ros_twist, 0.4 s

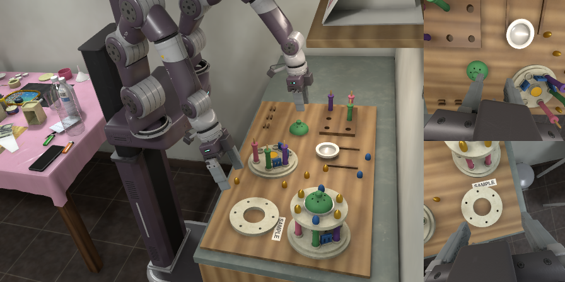R 348 -305 197, 37 -15 -92, -7 -99 13, 94. L 476 126 165, 13 -3 -99, -15 -99 1, 39. Base. Camera 673 -1109 944, -34 74 -58, 94 31 -14

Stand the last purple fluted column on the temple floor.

right_twist: {linear: {x: 0.000, y: 0.001, z: 0.000}, angular: {x: 0.00, y: 0.00, z: 0.00}}
right_gripper: {position: 0.094}
left_twist: {linear: {x: 0.101, y: 0.249, z: -0.011}, angular: {x: -0.01, y: 0.09, z: 0.56}}
left_gripper: {position: 0.039}
cmd_vel: {linear: {x: 0.000, y: 0.000}, angular: {z: 0.000}}
